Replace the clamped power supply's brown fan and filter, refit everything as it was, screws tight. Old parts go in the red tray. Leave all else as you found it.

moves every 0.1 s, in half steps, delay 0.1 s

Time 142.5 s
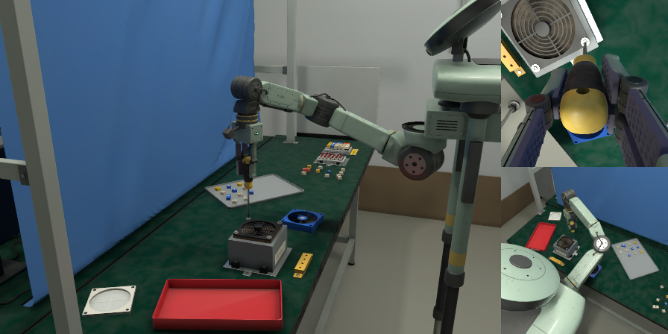C518 R496610582499600500419499558030e559578640

R501504502499378498500e503498501
R501504502500378500500
R501504502500380500500e499506503
R500504500502376499500e499498498
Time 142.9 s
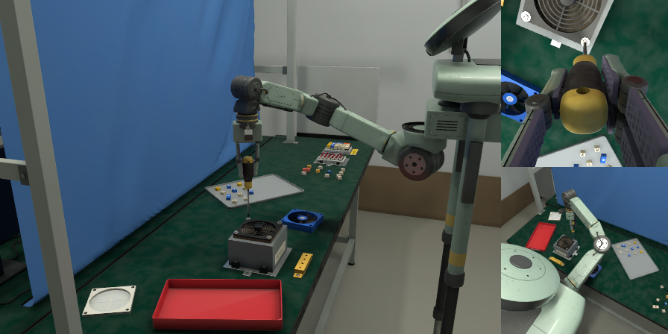C518 R496610582499600500404499474030e559578640

R500504500502380499500e502494499
R499504503500378500500
R499504503499378498500e500500500
R498504501501378497500e501496497
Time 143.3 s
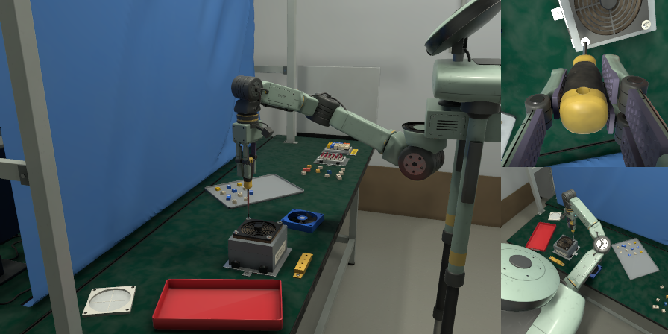C518 R496610582500600499460499409030e559578640

R498504501502378499500
R498504501500386500500
R498504501499428498500
hold
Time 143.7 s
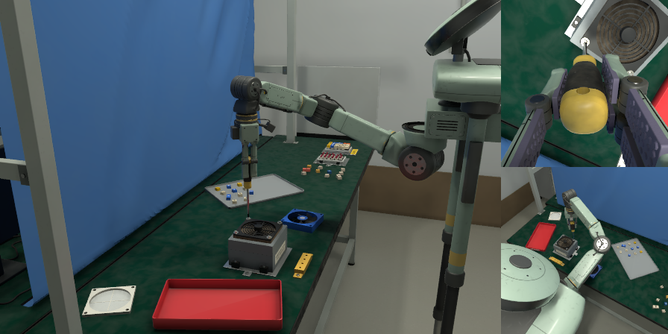C518 R496610582500600500540500408030e558580640

hold
R500504500500498500500
hold
R500502500
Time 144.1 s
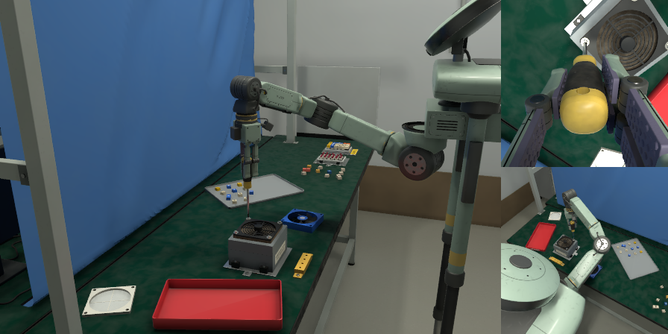C518 R496610582500600500545500411030e558580640

R500496500
R500492500500508500500
R500490500500548500500
R500496500500594500500
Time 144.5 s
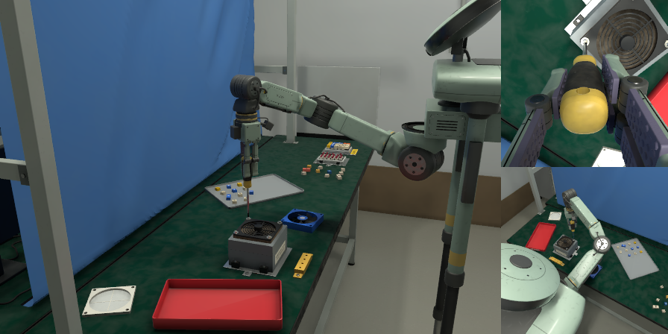C518 R496609582500600500531500405030e559578639

R502500499500614500500
R502500499500618500500
R502498499500618500500
R502498499500618500500
